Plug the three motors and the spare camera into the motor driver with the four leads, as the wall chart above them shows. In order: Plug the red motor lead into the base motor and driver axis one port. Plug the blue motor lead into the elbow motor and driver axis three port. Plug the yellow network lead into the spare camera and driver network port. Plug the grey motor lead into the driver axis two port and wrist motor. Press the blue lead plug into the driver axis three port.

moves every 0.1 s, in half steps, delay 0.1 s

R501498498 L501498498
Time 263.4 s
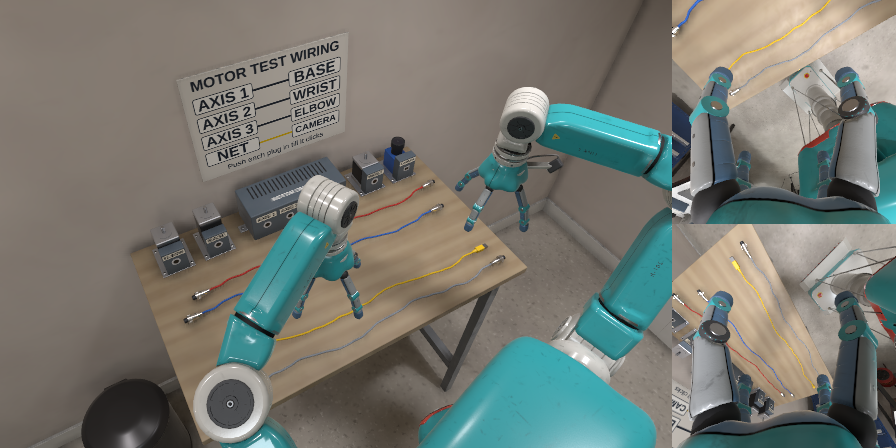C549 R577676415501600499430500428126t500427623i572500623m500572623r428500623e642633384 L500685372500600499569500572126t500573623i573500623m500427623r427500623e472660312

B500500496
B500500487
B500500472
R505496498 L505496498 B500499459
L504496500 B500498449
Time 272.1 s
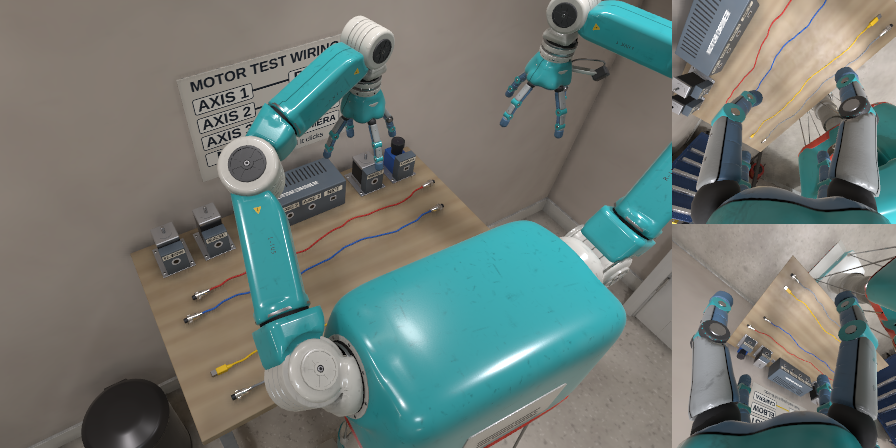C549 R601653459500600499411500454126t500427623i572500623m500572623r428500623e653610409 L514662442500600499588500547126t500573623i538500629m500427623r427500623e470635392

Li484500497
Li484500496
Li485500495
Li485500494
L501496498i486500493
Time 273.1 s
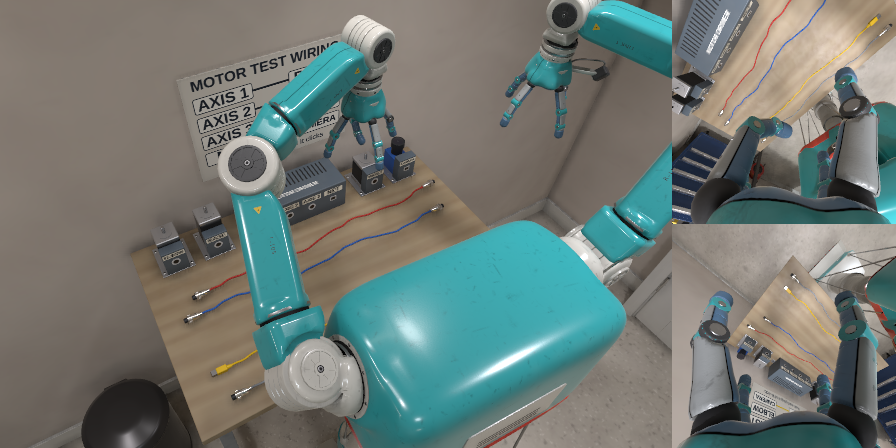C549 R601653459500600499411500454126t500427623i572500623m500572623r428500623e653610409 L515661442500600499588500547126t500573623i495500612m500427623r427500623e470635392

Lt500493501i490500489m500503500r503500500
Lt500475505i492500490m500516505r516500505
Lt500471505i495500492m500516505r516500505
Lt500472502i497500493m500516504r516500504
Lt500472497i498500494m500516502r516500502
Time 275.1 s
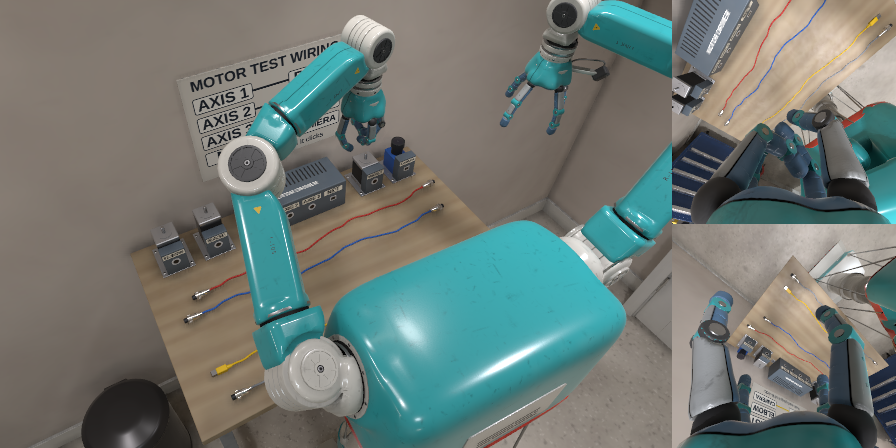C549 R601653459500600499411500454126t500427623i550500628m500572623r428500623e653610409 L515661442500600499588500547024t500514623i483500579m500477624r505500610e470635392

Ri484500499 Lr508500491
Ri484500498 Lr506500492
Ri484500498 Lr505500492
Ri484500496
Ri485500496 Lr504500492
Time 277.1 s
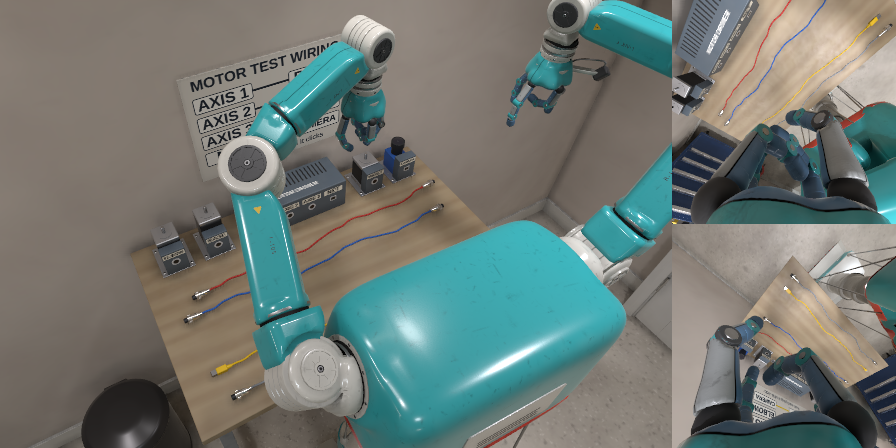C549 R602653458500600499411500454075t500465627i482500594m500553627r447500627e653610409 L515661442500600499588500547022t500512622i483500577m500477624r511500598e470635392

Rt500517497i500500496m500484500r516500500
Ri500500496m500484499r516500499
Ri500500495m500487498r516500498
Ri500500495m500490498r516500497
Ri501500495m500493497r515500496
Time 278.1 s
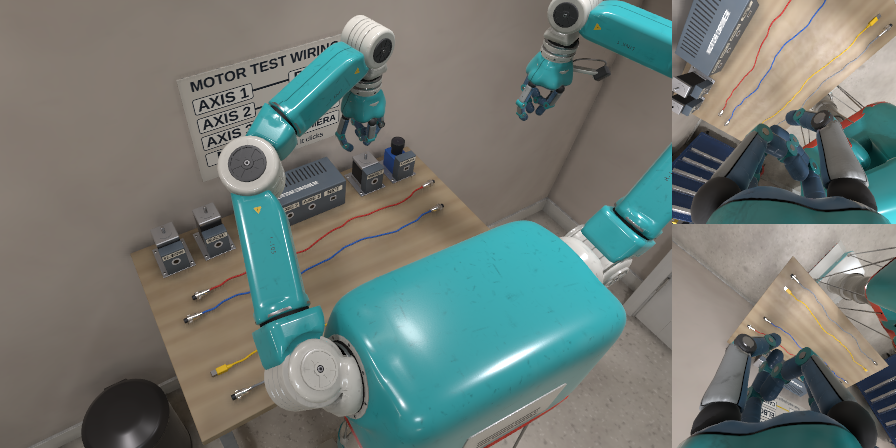C549 R602653459500600499411500454024t500486624i483500580m500523623r492500619e653610409 L515661442500600499588500547022t500512622i483500577m500477624r511500598e470635392

R537506513500494504500r512500491
R551512517500492504500r512500490e536524503
R559520519500492504500r511500490e542530504
R562530521497488505500r510500489e548538510
R567540524494484506500r507500491e551548517
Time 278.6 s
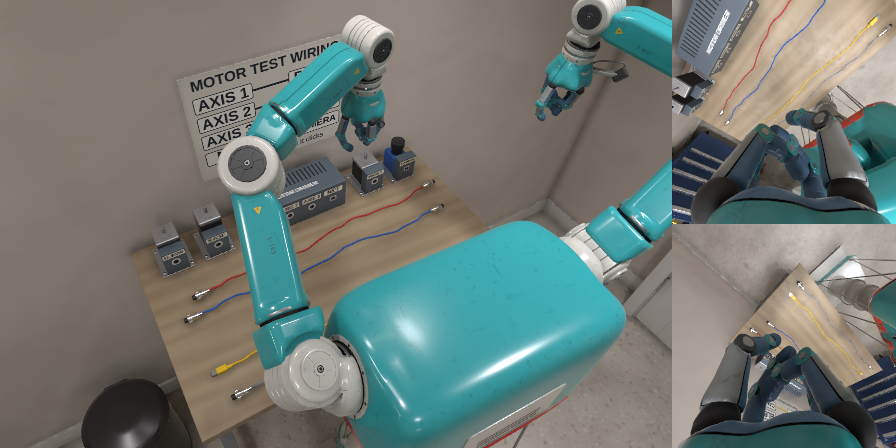C549 R614657463496600498414496448023t500486624i483500579m500523623r509500606e662616410 L515661442500600499588500547022t500512622i483500577m500477624r511500598e470635392

R566552526494480506500r505500492e552558522
R560566525493476508500r505500492
R549580523490470505500r505500492
R536592522488464504500r505500492e536578545
R520602521488458504500r504500492e529588553
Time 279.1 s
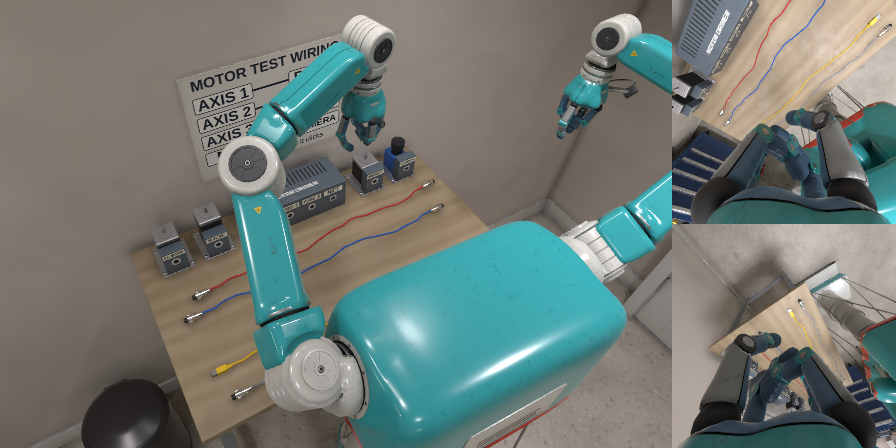C549 R630676470491599488429485431023t500486624i483500578m500523623r511500600e675632417 L515661442500600499588500547022t500512622i483500577m500477624r511500598e470635392

R501606522488454504500t500501499e515590560
R482606522489452503500t500502498r504500492e499588567
R463604522490450501500r505500493e483586574
R444594522492448498500e463574580
R433588522496450495500t500501500e451564578
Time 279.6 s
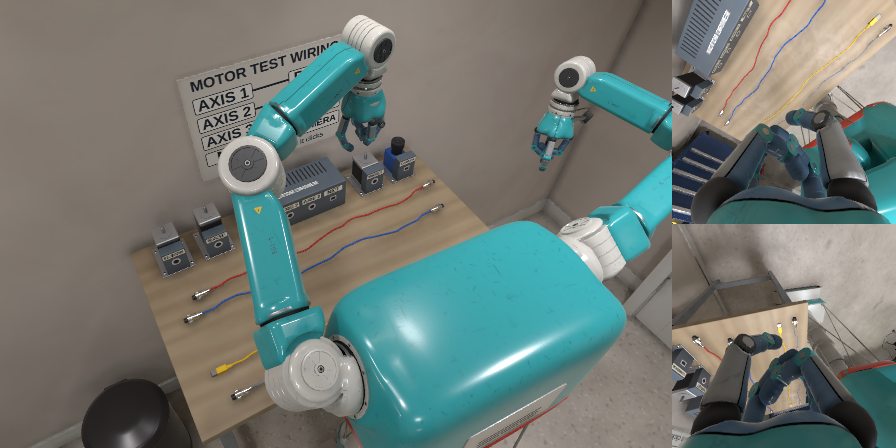C549 R626705475497596474468474409021t500488622i483500577m500523623r511500599e677656434 L515661442500600499588500547022t500512622i483500577m500477624r511500598e470635392

R420574524500454493500e433554579
R414562523503456488500e421544576
R411548523508456484500e411526570 Le498500499
R409538522511458481500e405512564
R410526521515460479500e399500555
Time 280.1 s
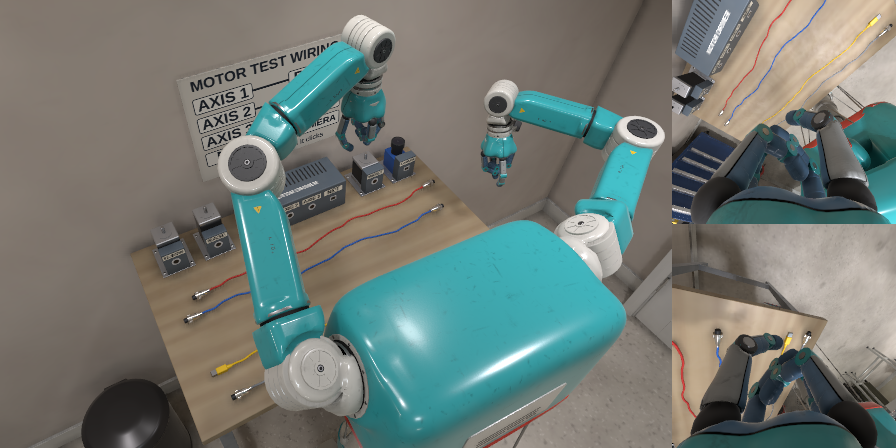C549 R604724482519596478507476403021t500489622i483500577m500523623r511500599e658670455 L515661442500600499588500547022t500512622i483500577m500477624r511500598e470635392

R416514519518460478500e400492545
R421504518521462477500e405488534
R427498516522466478500e408482524 Le498500499
R434490516524468480500e415478516
R445486513523470481500e427476509
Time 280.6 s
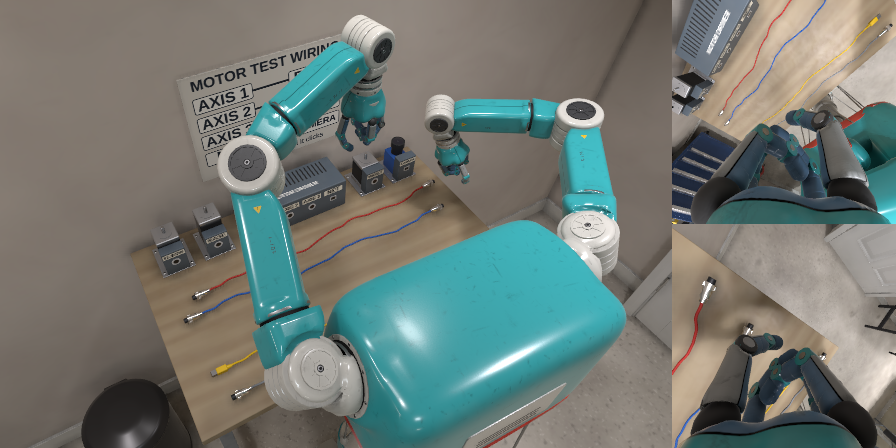C549 R582726489543590506538488408021t500489622i483500577m500523623r511500599e631667466 L515661442500600499588500547022t500512622i483500577m500477624r511500598e470635392

R453484511520476482500e434478504
R462484509517480484500e443478501
R468484506514484488500e459482498
R478486505511488493500e471488498
R489490503508494495500
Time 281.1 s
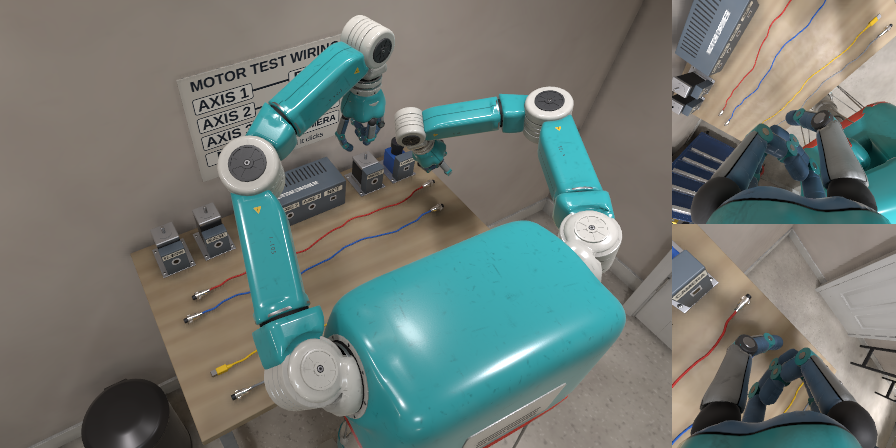C549 R571723493552580530555496417021t500489622i483500577m500523623r511500599e614661467 L514661442500600499588500547022t500512622i483500577m500477624r511500598e470635392

hold
R499498497
hold
hold
R498504503 L484510492502494501500e477498491
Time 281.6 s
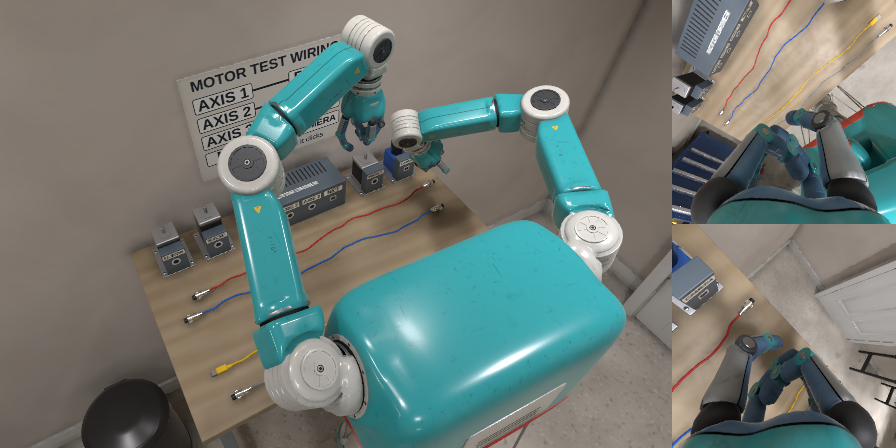C549 R570722493552579533556497417021t500489622i483500577m500523623r511500599e611661467 L515661442500600499588500547022t500512622i483500577m500477624r511500598e470635392

R496510507e489498498 L465524488505486503500e454494479
R493514508e487494499 L448536485509478505500e439488465
R492512509e487496499 L440542480510470506500e434492462
R495512509e488504500 L436546478509468508500
R495514509e488506500 L435550479508466510500
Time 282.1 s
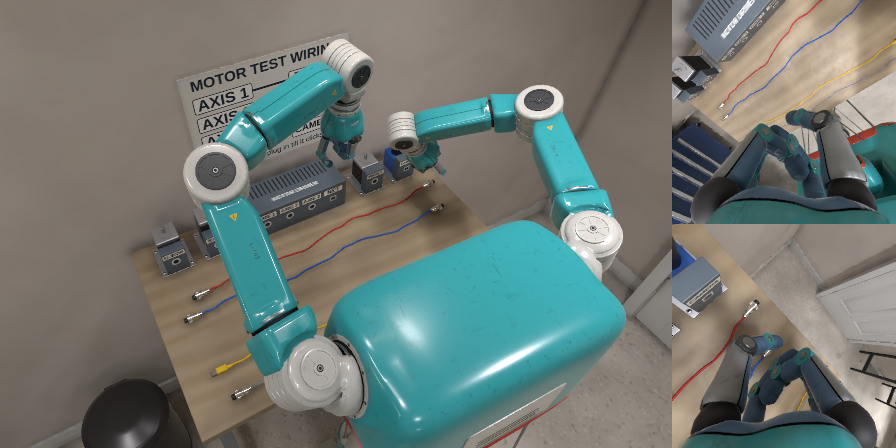C549 R568726495552579533556497417021t500489622i483500577m500523623r511500599e609660467 L502670438495600506578500563022t500512622i483500577m500477624r511500598e458633385

R494516510e488508500 L434550481510466511500
R494512510e490514501 L435550479510466511500
R495512509e493512500 L435550479508466510500
R496514507e493512500 L437552481507468511500
R495516509 L439552482506468513500
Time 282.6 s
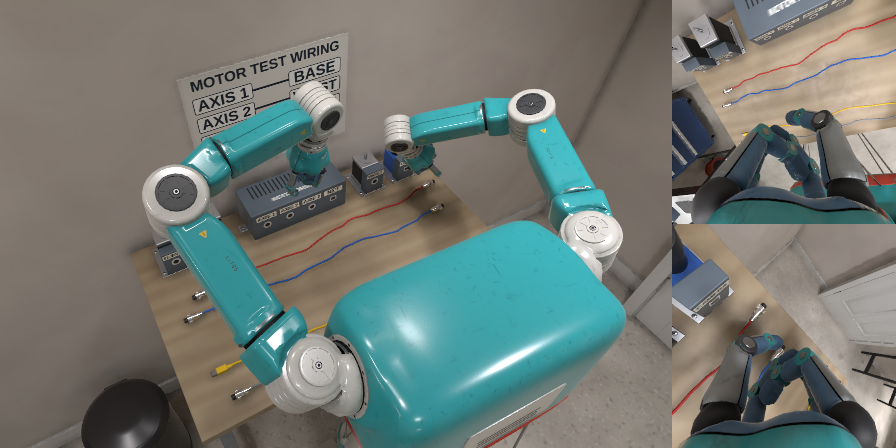C549 R567730498552579533556497417021t500489622i483500577m500523623r511500599e606663467 L486684434484598510556501583022t500512622i483500577m500477624r511500598e444637377

R495516509 L439554482504466512500
R495514509 L440554483504466512500
R496514507 L440554483503466514500
R496514507 L440556483503466514500
R496514507 L442558484503468514500
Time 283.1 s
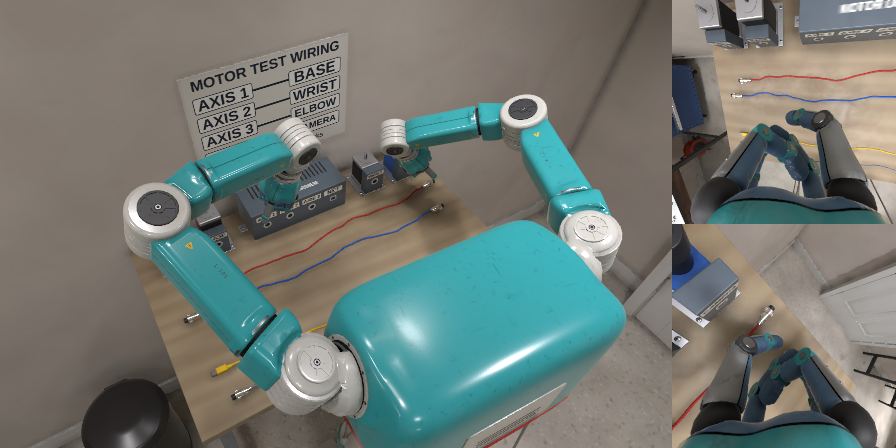C549 R565735501552579533556497417021t500489622i483500577m500523623r511500599e603666467 L466701429468594506524502597022t500512622i483500577m500477624r511500598e436642372

R496516507 L442560484501468514500
R496516507 L445558483501466514500
R496514507 L447560484501466514500
R496514507 L446562486499468513500
R496516507 L447564487499468513500
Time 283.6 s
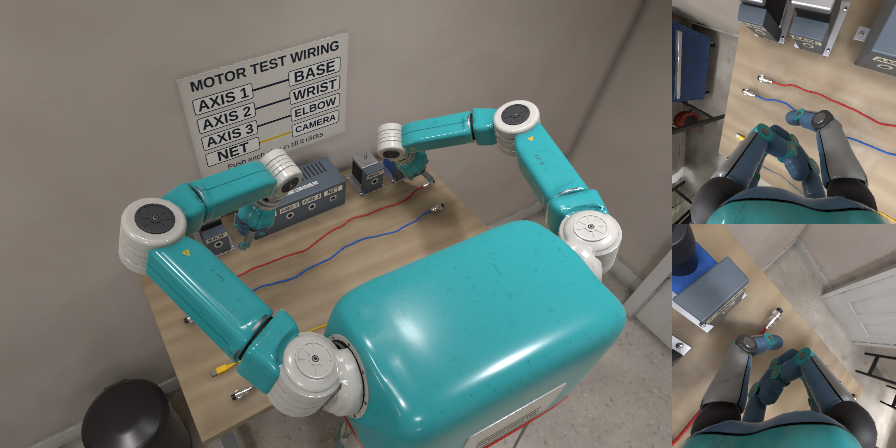C549 R564740503552579533556497417021t500489622i483500577m500523623r511500599e600670467 L452716425456590496495502600022t500512622i483500577m500477624r511500598e432650371

R497516505 L450566486498466515500
R497516505499500502500 L454566486496466514500e506534518
R497516505 L454568486494468513500e507538519
R498516503500502500500 L458568488494468513500
R498518503 L461568491495470511500
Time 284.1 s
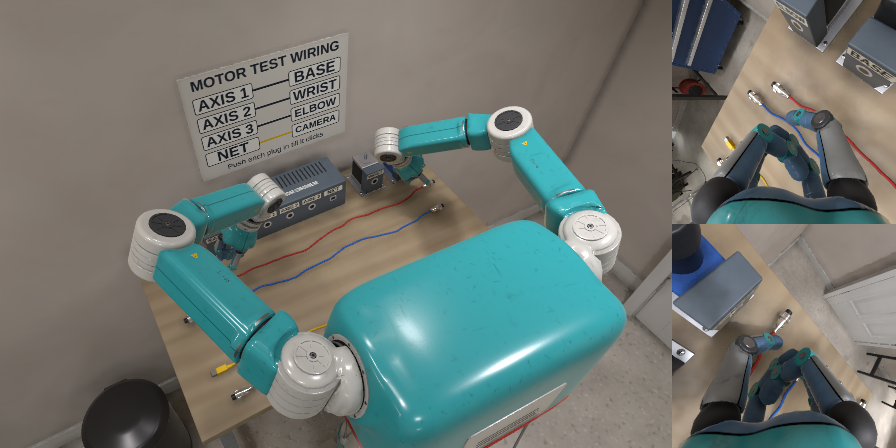C549 R563745505552579533556497417021t500489622i483500577m500523623r511500599e598673466 L437737420449582476461503592022t500512622i483500577m500477624r511500598e432661375

R497518505 L470556491497476510500
R498514503 L481542493499486506500
R500506500 L490522497499494502500
L497504498500498500500
R501498498
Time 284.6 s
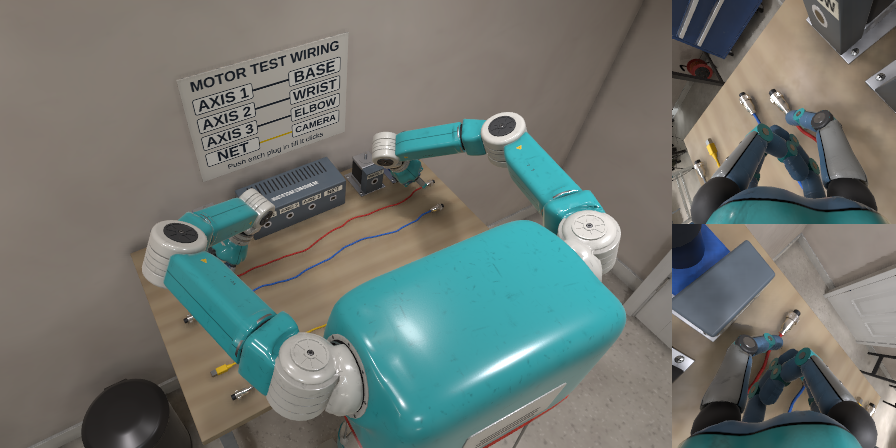C549 R562749506552579532556497417021t500489622i483500577m500523623r511500599e596677465 L430749419449579465447503585022t500512622i483500577m500477624r511500598e434671378

hold
R503498499 L499496497
R512502507 L491500492
R522506513 L479506488500498500500
R525510517 L476512485
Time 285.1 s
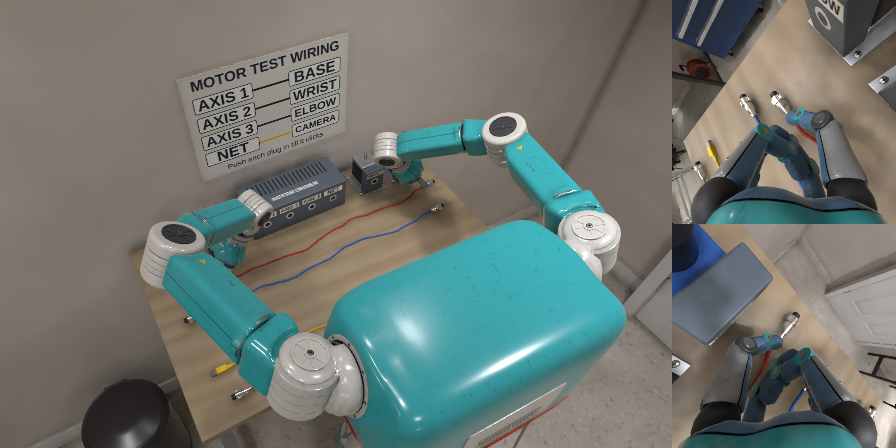C549 R563750508552579532556497417021t500489622i483500577m500523623r511500599e596677465 L429750418449579465447503585022t500512622i483500577m500477624r511500598e434671377

R525514517 L481514486500498500500
R522522513500498500500 L484518488
R517526510 L487522490502498501500
R512522507 L491522492
R508518502 L493518496
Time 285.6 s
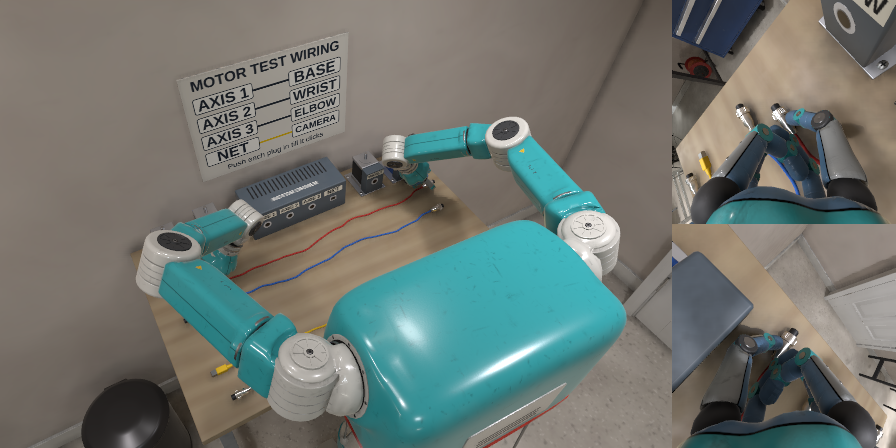C549 R569756512552579533556497417021t500489622i483500577m500523623r511500599e599680466 L424756415450579465445502584022t500512622i483500577m500477624r511500598e432674375

R504510498
R501502498 L501502498
hold
hold
hold
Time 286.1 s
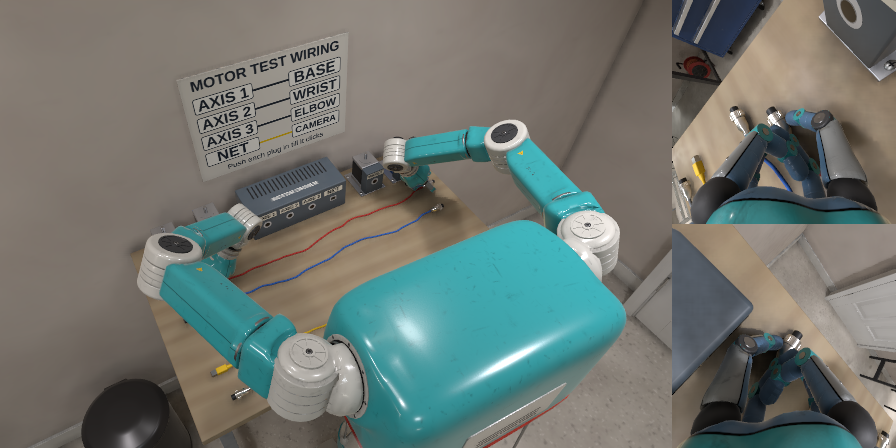C549 R570759512552579533556497418021t500489622i483500577m500523623r511500599e599682466 L423758415449579465445502584022t500512622i483500577m500477624r511500598e432676375

hold
hold
L501496498
hold
hold
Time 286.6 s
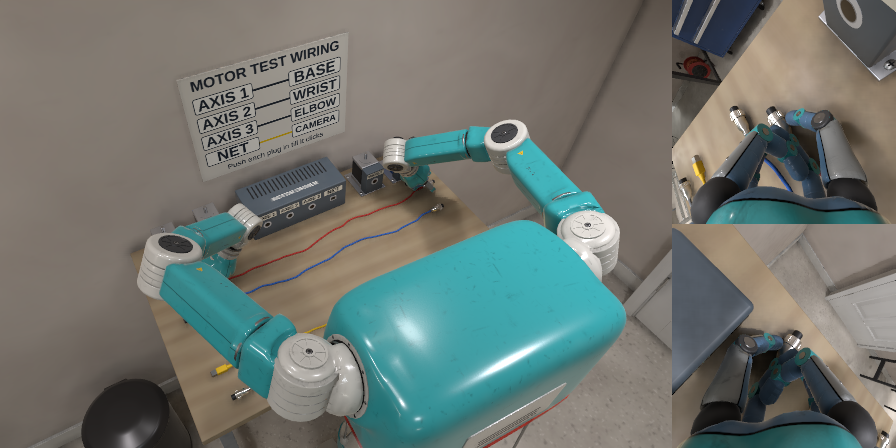C549 R570759512552579533556497418021t500489622i483500577m500523623r511500599e599682466 L424758415449579465445502584022t500512622i483500577m500477624r511500598e432676375

hold
hold
hold
hold
hold
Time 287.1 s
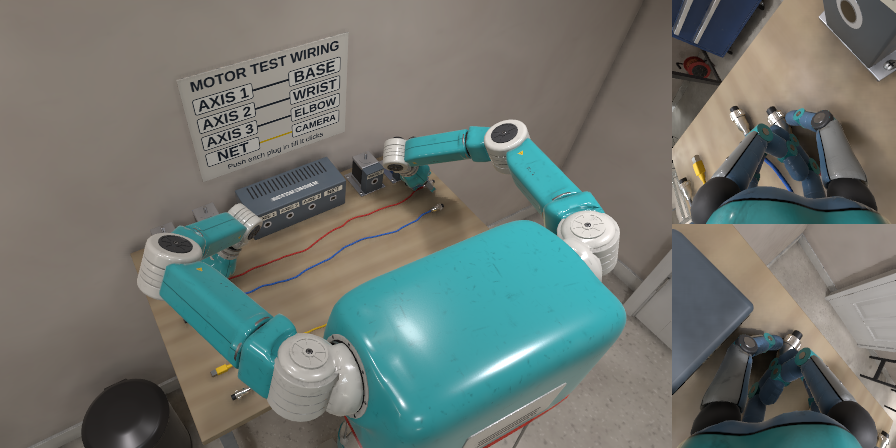C549 R570759512552579533556497418021t500489622i483500577m500523623r511500599e599682466 L424758415449579465445502584022t500512622i483500577m500477624r511500598e432676375

hold
hold
R501498498 L501498498
L502500497
R501500498
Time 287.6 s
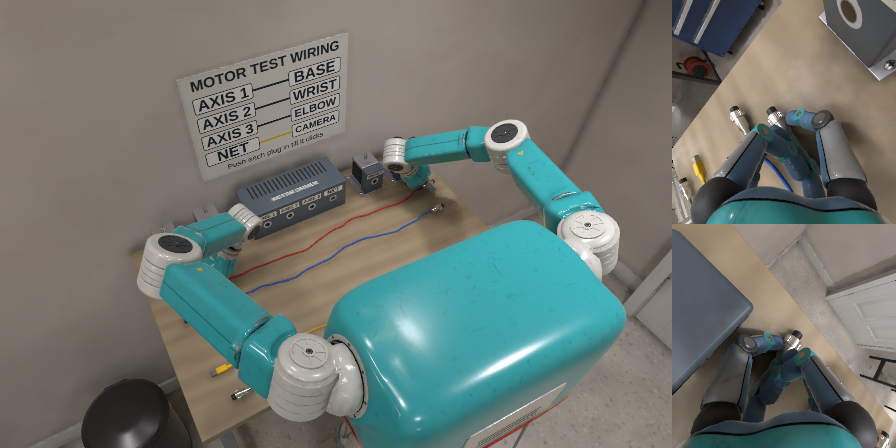C549 R570759512552579533556497418021t500489622i483500577m500523623r511500599e599682466 L423758415449579465445502584022t500512622i483500577m500477624r511500598e432676375

hold
hold
Rm500500501 Lm500503500
Lm500507501
Rm500501501 Lm500511497
